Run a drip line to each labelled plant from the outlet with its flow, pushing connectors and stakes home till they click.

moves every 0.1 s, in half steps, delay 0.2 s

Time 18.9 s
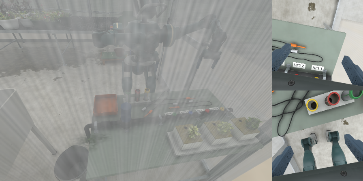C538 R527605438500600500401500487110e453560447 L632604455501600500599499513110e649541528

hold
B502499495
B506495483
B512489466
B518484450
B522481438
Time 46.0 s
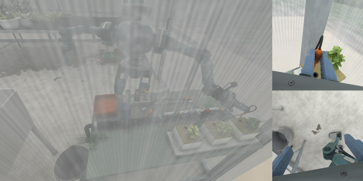C538 R369627513500600500524500597110e395581583 L659615367585523452451500413013e627585464

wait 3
L500498500
hold
L503498499
hold
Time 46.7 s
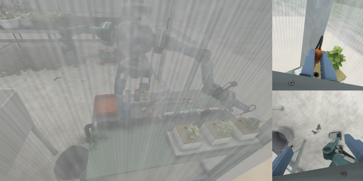C538 R369627513500600500524500597110e395581583 L659615367585524452451500413013e627585465

L500500500
hold
L501502492498500499500
L504504477497500497500
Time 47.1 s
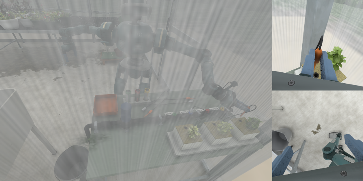C538 R369627513500600500524500597110e395581583 L659615367585524452451500413013e627585465

L502510470
L503514479
L502516490
L502516496e496500494
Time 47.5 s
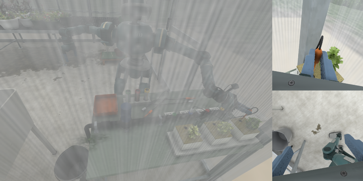C538 R369627513500600500524500597110e395581583 L660616363585522452451500413013e625587462

L498518499
L500518500
L500522500
L501524498
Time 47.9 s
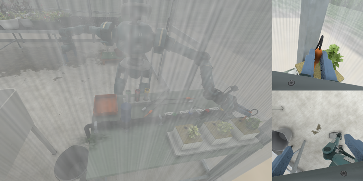C538 R368627513500600500524500597110e395580583 L660618362585521452451500413013e624588460

hold
hold
L501512498
L502500501
L499492508
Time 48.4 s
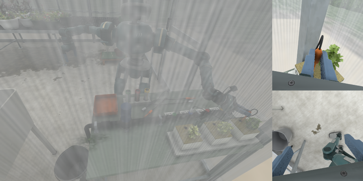C538 R368628513500600500524500597110e395580583 L660618362586519452451499413013e624589460

L496484518
L496480524
L497486525
L498494514
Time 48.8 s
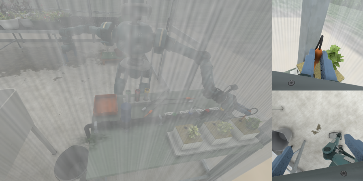C538 R369627513500600500524500597110e395581583 L660617363585522452451500413013e626587462

hold
hold
L501504487
L502506477501500503500
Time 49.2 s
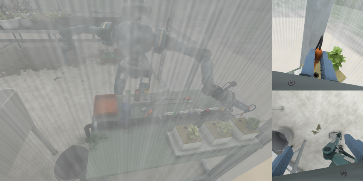C538 R369627513500600500524500597110e395581583 L659615367585522452451500413013e627584465

L499506478
L499502487
L500506496
L501512498
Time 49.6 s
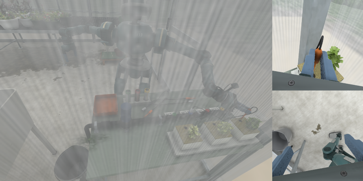C538 R369627513500600500524500597110e395581583 L659616364585523452451500413013e626586462

L500518500
L500518500
L500512500
hold
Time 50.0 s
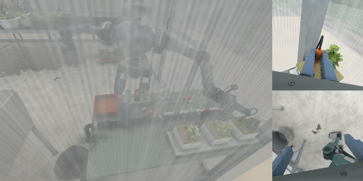C538 R369627513500600500524500597110e395581583 L659618363585523452451500413013e625587461

hold
hold
L500512500
L500526500
L500534500
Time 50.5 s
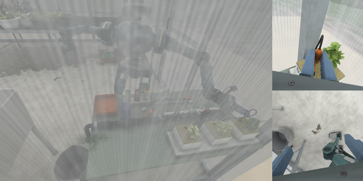C538 R369627513500600500524500597110e395581583 L659619363585523452451500413013e625588461

L500534500
L502538501
L498540499
L498542499502500501500
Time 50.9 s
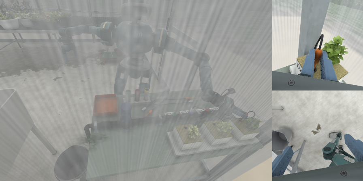C538 R368627513500600500524500597110e395581583 L660625363585522452451500413013e624590460

L498548499
L500542500
L500534500
L501528498
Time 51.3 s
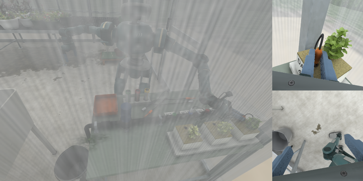C538 R368627513500600500524500597110e395581583 L659629363585521452451500413013e622593459

hold
L501528498
hold
L501526498
L501518498
L501510498
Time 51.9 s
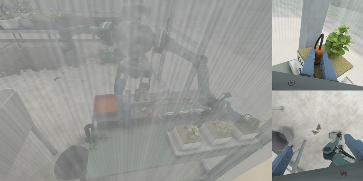C538 R368628513500600500524500597110e395581583 L659631363586520452451499413013e622593459

L501502498
L500498500
L500496500
hold
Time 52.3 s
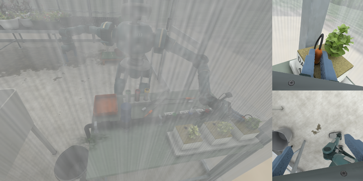C538 R369627513500600500524500597110e395581583 L659631363585522452451500413013e623593459

hold
L498498499500500500523
hold
L498500499
L500504500
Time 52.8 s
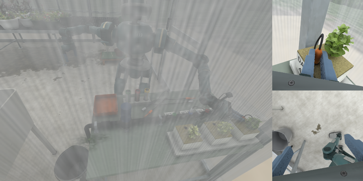C538 R369627513500600500524500597110e395581583 L660631363585522452451500413016e623592459

hold
hold
hold
hold
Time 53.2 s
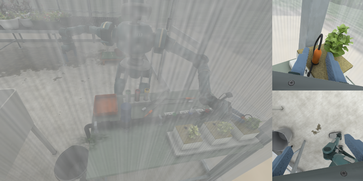C538 R369627513500600500524500597110e395581583 L659631363585522452451500413036e623593459

L500500500504508506495
L500498500508518512500
L500496500510526516500
L498498499513530519500
L498500499515530520500
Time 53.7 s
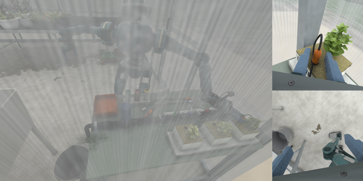C538 R369627513500600500524500597110e395581583 L659630363579529446444500417031e625590461

L500498500516530518500
L500498500515526516500
L500498500512520512500
L498500499506512507500
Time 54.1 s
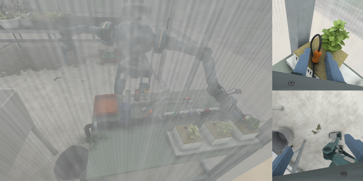C538 R369627513500600500524500597110e395581583 L659630363562545435428500431031e629582469

hold
hold
hold
hold
L500502500
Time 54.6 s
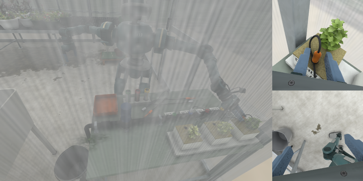C538 R369627513500600500524500597110e395581583 L659630363555549433423499436031e630579471

hold
L500502500502500501500
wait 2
L500498500500500500469
hold
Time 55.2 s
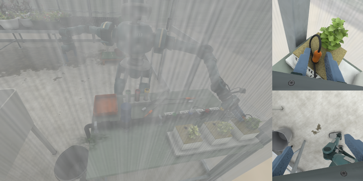C538 R369627513500600500524500597110e395581583 L659631363555550433423500436031e630579471

hold
hold
L500502500
hold
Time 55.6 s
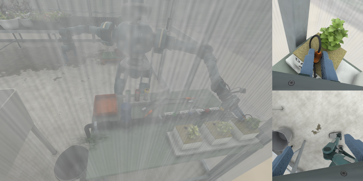C538 R369627513500600500524500597110e395581583 L659630363555550433423500436014e630579471

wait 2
L500494500
L500486500
L500476500
L500466500498498499500
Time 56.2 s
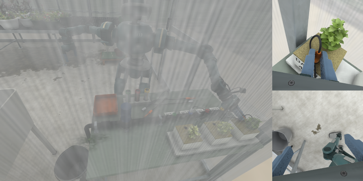C538 R369627513500600500524500597110e395581583 L659630363555551433423500436013e630579471

L499464502496484498500
L499468502496470498500
L496474505499460497500
L496480505498454499500
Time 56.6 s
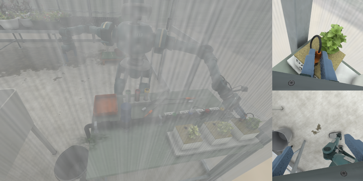C538 R369627513500600500524500597110e395581583 L659627363559551438428500431013e630579471

L496486505498450499500
L494496504500450500500e457532430
L494502504502450501500
L494504504502452501500
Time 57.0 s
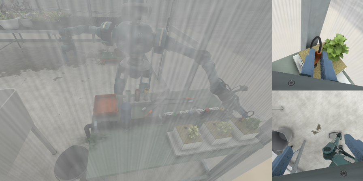C538 R369627513500600500524500597110e395580583 L659623364577550461455499411013e625586461

L494504504500452500500
L492506503502454501500
L492506503502460501500
L490506502504468502500
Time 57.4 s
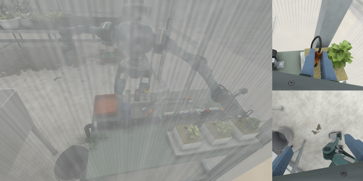C538 R369627513500600500524500597110e395581583 L660622364586549490489499401013e614591446

L493506501503482503500
L493506501
hold
hold
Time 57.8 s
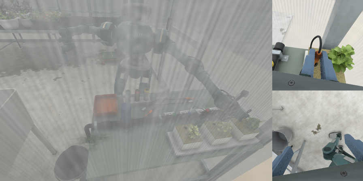C538 R368627513500600500524500597110e395581583 L659622364587549506508499400013e600590435

L498508499502500505500
L501512498
L501520498
L500528500
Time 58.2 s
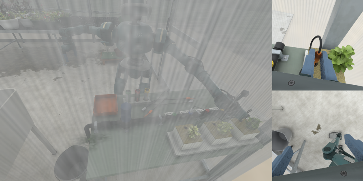C538 R369627513500600500524500597110e395581583 L660622364586550507508498400013e600590434

L497524501
hold
hold
L501510498503508508500
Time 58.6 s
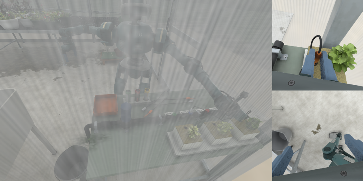C538 R368627513500600500524500597110e395581583 L660624363587550506508498400013e599591433

L503506499503514512500
L503504497503518512500
L503502499502518510500
hold
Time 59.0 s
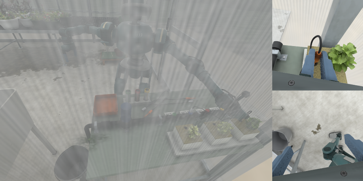C538 R369627513500600500524500597110e395581583 L660624363585553503504499400013e602591436

hold
hold
L498508499
L498516499
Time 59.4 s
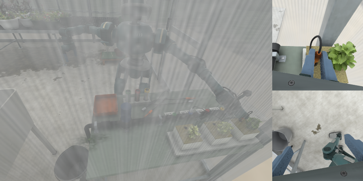C538 R369627513500600500524500597110e395581583 L661624363583556497496500400013e607591440

L498524499
L500534500
L500540500
L500542500
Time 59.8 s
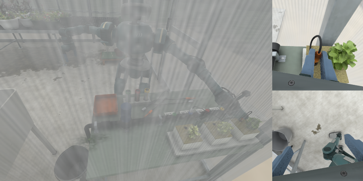C538 R368627513500600500524500597110e395581583 L660625363584555497496499400013e606591439

L500538500
L500534500
L500526500
hold
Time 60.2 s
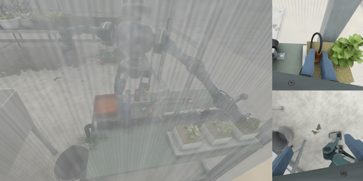C538 R368627513500600500524500597110e395581583 L660630363584555497496499400013e605593439

hold
L500514500
L500506500
L500498500
L500492500
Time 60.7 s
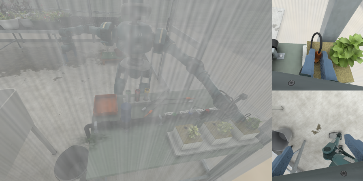C538 R368628513500600500524500597110e395581583 L660630363584554496496499400013e605594439

hold
hold
hold
L500498500500500500523
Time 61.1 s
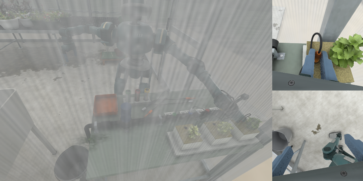C538 R369627513500600500524500597110e395581583 L661630363583556497496500400013e606593439

L500500500
hold
hold
hold
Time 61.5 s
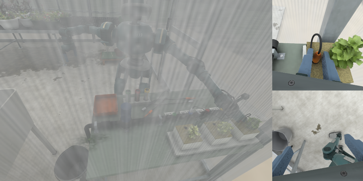C538 R368627513500600500524500597110e395581583 L661629364582556497497500400024e606593439

hold
hold
hold
L476492489
L450478493
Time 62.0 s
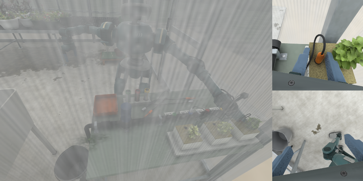C538 R368627513500600500524500597110e395581583 L661629365583556498497500400034e607593440

L414466501501496507500
L387460513500490515500
L379470525501484522500
L386482530502480525490e488492488
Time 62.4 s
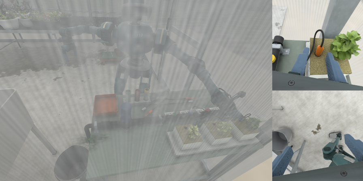C538 R369627513500600500524500597110e395581583 L652626365582558499498500400036e607593440

L399490525503480523500
L416492521502482521500e483490484
L426496517501484518500e495468491
L435496517499486517500e504446491
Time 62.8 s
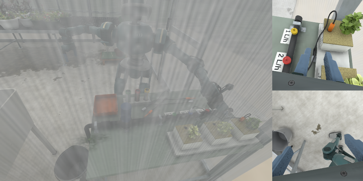C538 R369627513500600500524500597110e395581583 L629621370571570508510501401026e605591438

L427496522499482522500e505434494
L407496526498478528500e498440490
L388498531496474533500e497454492
L373500533494470537500e496466494
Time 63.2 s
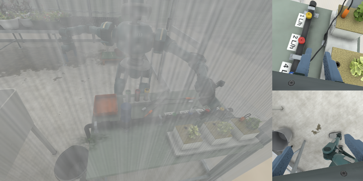C538 R369627513500600500524500597110e395581583 L614620374559579515521503402026e605582436

Re500498500 L366504534494468539500e498468499
L364506533491468540500e500468500
L364510533489470539500e507484508
L365512531489470539500e506500505
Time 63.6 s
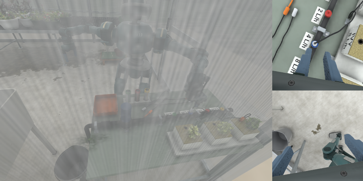C538 R368627513500600500524500597110e395580583 L589620380534592521539507408026e604573435

L365518531488472536500
L366520530486474535500
L368528530486476531500
L373536528485478528500
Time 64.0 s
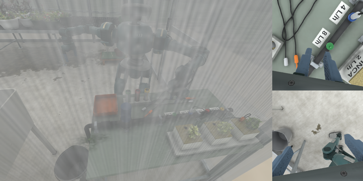C538 R369627513500600500524500597110e395581583 L561623387505598518555512418026e605572436

L383550526487484523500
L400562523491488516500
L432566515494494508500
L463560510
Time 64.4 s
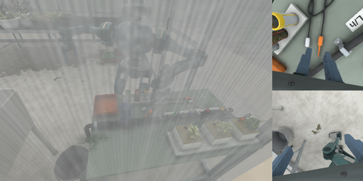C538 R369627513500600500524500597110e395581583 L536630393484598507564516425026e604577435

L485538504
hold
hold
hold
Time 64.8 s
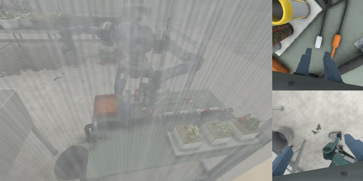C538 R369627513500600500524500597110e395581583 L526642396480598505566517427026e600583433

hold
hold
L501498498
hold
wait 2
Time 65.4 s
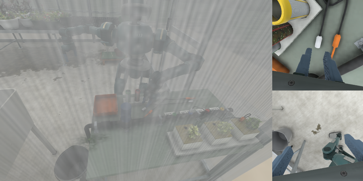C538 R369627513500600500524500597110e395581583 L526642396480598504566517426026e600583433

L502514505500496500500
L504530511500494500500
L503540512
L501540507500496500500
L496542505
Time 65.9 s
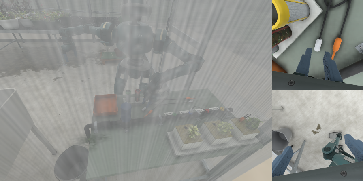C538 R369627513500600500524500597110e395581583 L526646397479598504567517428026e601584434

L493538501
L495532502
L497522501
L497512501
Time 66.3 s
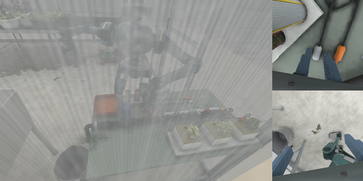C538 R369627513500600500524500597110e395581583 L525654398479598504568517429026e600588434

L498504499
hold
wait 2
L497504497500500500474
hold
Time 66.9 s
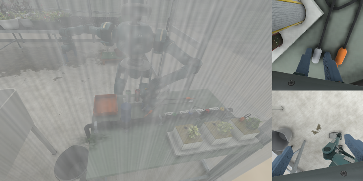C538 R369627513500600500524500597110e395581583 L525656398480598504569517429026e600589434

L496504498
L497502501501502503500
hold
hold
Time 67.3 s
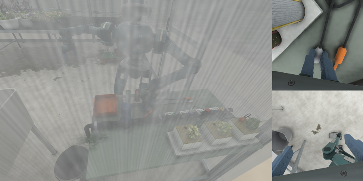C538 R369627513500600500524500597110e395581583 L525656397480598503569516429014e599589433

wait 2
L497498501
L500480500
L502458495e506478501
L506440483e502470496
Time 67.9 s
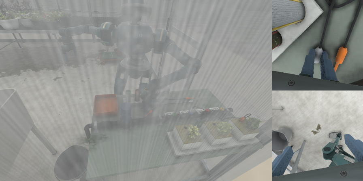C538 R369627513500600500524500597110e395581583 L525656398479598504568517429014e599589433

L505436474
L503436469
L502434470500498500500
L506432483503488497500
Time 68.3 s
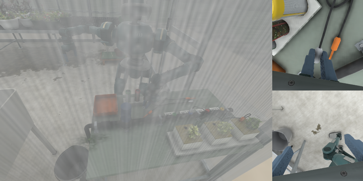C538 R368627513500600500524500597110e395581583 L526644394479598504568517429014e600584433

L509432495508476493500
L510440502512460488500
L512452503516448483500
L514460504520440485500e489474491
